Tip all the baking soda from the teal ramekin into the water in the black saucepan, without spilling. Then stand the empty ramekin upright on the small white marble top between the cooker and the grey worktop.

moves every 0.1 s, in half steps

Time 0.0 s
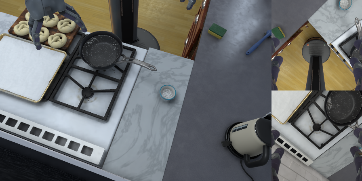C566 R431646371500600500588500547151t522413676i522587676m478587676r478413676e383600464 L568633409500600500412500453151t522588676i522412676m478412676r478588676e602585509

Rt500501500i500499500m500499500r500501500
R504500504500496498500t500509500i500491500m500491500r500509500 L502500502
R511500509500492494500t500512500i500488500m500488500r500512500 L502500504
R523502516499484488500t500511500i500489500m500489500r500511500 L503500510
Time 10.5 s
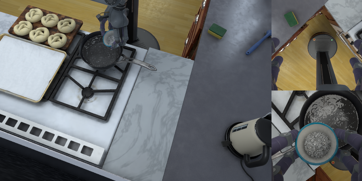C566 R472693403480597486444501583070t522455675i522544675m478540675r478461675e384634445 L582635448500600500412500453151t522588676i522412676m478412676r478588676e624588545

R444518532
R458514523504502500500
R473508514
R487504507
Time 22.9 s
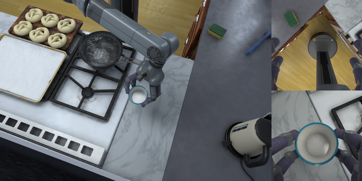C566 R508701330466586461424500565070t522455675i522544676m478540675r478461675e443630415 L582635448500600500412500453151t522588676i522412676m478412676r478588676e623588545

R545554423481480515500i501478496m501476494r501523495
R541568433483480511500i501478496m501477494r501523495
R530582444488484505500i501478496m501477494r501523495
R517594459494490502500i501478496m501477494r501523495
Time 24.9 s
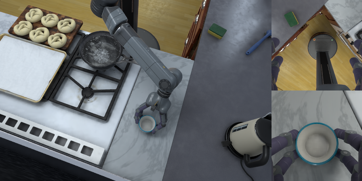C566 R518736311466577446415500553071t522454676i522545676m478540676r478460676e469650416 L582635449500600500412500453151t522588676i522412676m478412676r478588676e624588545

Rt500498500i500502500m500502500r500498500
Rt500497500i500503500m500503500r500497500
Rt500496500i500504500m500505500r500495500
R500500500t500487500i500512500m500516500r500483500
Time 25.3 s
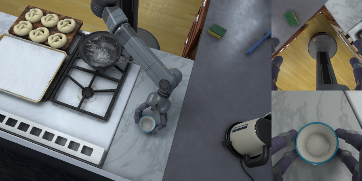C566 R518737311466577446415500553078t522451676i522548676m478544676r478457676e469650416 L582635449500600500412500453151t522588676i522412676m478412676r478588676e624588545

Rt500490500r500485500
Rt500495500i500507500m500510500
hold
R500498500
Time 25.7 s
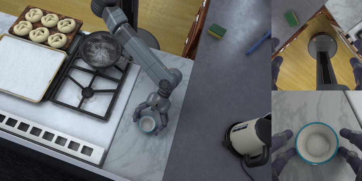C566 R518736311466577446415500553097t522441676i522558676m478557676r478443676e469650416 L582635449500600500412500453151t522588676i522412676m478412676r478588676e624588545

R502492502
R503484508
R507472513
R511460519
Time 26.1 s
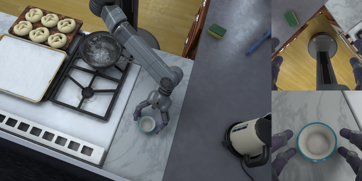C566 R519733312466577445415500553097t522442676i522558676m478558676r478442676e468647416 L582635448500600500412500453151t522588676i522412676m478412676r478588676e624588545

R513444521
R512432523
R514422523
R513420521
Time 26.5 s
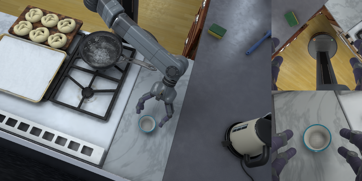C566 R522718317466576445415500553097t522442676i522558676m478558676r478442676e463639415 L582635448500600500412500453151t522588676i522412676m478412676r478588676e624588545

R511428517
R507442513
R503462508
R504478504
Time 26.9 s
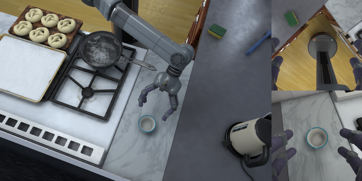C566 R524705320466577445415500553097t522442676i522558676m478558676r478442676e461633415 L582635449500600500412500453151t522588676i522412676m478412676r478588676e624588545

R502490500
hold
R500500500
hold
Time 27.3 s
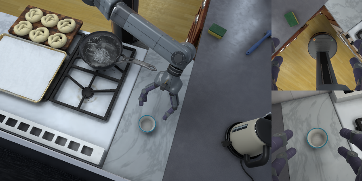C566 R524704320466577446415500553097t522442676i522558676m478558676r478442676e461632415 L582635448500600500412500453151t522588676i522412676m478412676r478588676e624588545

hold
hold
hold
hold
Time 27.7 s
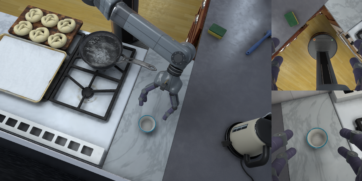C566 R524704320466577446415500553097t522442676i522558676m478558676r478442676e461632415 L582635448500600500412500453151t522588676i522412676m478412676r478588676e624588545

hold
hold
hold
hold
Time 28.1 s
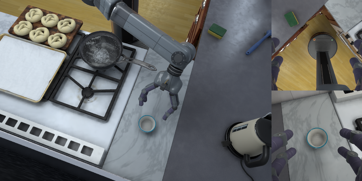C566 R524704320466577446415500553097t522442676i522558676m478558676r478442676e461632415 L582635449500600500412500453151t522588676i522412676m478412676r478588676e624588545

hold
hold
hold
hold
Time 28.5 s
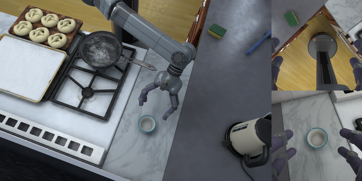C566 R524704320466577446415500553097t522442676i522558676m478558676r478442676e461632415 L582635448500600500412500453151t522588676i522412676m478412676r478588676e624588545

hold
hold
hold
hold
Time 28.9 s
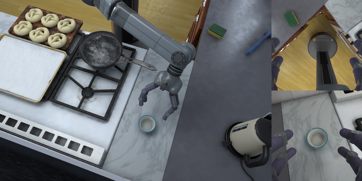C566 R524704320466577446415500553097t522442676i522558676m478558676r478442676e461632415 L582635448500600500412500453151t522588676i522412676m478412676r478588676e624588545

hold
hold
hold
hold
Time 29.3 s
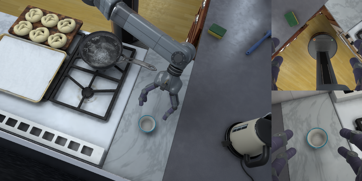C566 R524704320466577446415500553097t522442676i522558676m478558676r478442676e461632415 L582635448500600500412500453151t522588676i522412676m478412676r478588676e624588545

done
